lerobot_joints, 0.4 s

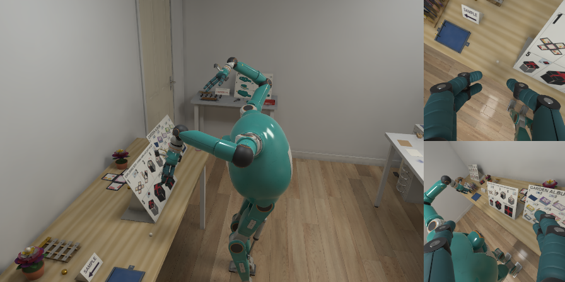R joints 94 132 -38 120 -13 65 -92, 273 -234 553, 43 76 -50, 66 -64 -40, 126, tips 0 -75 146, 12 74 147, -12 74 147. L joints 105 115 -80 118 -88 85 -42, 392 488 303, 30 22 -93, 38 -92 -9, 40, tips 0 29 145, 12 -28 146, -12 -28 146. Torso joints 470. Base. Camera 13 1681 1068, 12 -90 -42, -99 -14 1
{"right_j1.pos": 93.7, "right_j2.pos": 131.5, "right_j3.pos": -37.9, "right_j4.pos": 120.0, "right_j5.pos": -13.3, "right_j6.pos": 65.5, "right_j7.pos": -91.9, "right_grip.pos": 100, "right_thumb_x.pos": 0.0, "right_thumb_y.pos": -74.9, "right_thumb_z.pos": 145.6, "right_index_x.pos": 11.5, "right_index_y.pos": 73.7, "right_index_z.pos": 146.7, "right_middle_x.pos": -11.5, "right_middle_y.pos": 73.7, "right_middle_z.pos": 146.7, "left_j1.pos": 105.1, "left_j2.pos": 115.0, "left_j3.pos": -80.4, "left_j4.pos": 118.1, "left_j5.pos": -88.1, "left_j6.pos": 84.7, "left_j7.pos": -41.9, "left_grip.pos": 32, "left_thumb_x.pos": 0.0, "left_thumb_y.pos": 29.1, "left_thumb_z.pos": 145.0, "left_index_x.pos": 11.5, "left_index_y.pos": -27.8, "left_index_z.pos": 146.4, "left_middle_x.pos": -11.5, "left_middle_y.pos": -28.2, "left_middle_z.pos": 146.2, "t1.pos": 469.9, "forward.pos": 0.0, "left.pos": 0.0, "turn_left.pos": 0.0}

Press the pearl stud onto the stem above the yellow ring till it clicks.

{"right_j1.pos": 93.7, "right_j2.pos": 131.5, "right_j3.pos": -37.9, "right_j4.pos": 120.0, "right_j5.pos": -13.3, "right_j6.pos": 65.5, "right_j7.pos": -91.9, "right_grip.pos": 100, "right_thumb_x.pos": 0.0, "right_thumb_y.pos": -74.9, "right_thumb_z.pos": 145.6, "right_index_x.pos": 11.5, "right_index_y.pos": 73.6, "right_index_z.pos": 146.8, "right_middle_x.pos": -11.5, "right_middle_y.pos": 73.6, "right_middle_z.pos": 146.8, "left_j1.pos": 95.2, "left_j2.pos": 111.1, "left_j3.pos": -86.7, "left_j4.pos": 116.0, "left_j5.pos": -93.4, "left_j6.pos": 70.6, "left_j7.pos": -37.0, "left_grip.pos": 32, "left_thumb_x.pos": 0.0, "left_thumb_y.pos": 28.9, "left_thumb_z.pos": 145.0, "left_index_x.pos": 11.5, "left_index_y.pos": -27.6, "left_index_z.pos": 146.4, "left_middle_x.pos": -11.5, "left_middle_y.pos": -28.3, "left_middle_z.pos": 146.3, "t1.pos": 469.9, "forward.pos": 0.0, "left.pos": 0.0, "turn_left.pos": 0.0}
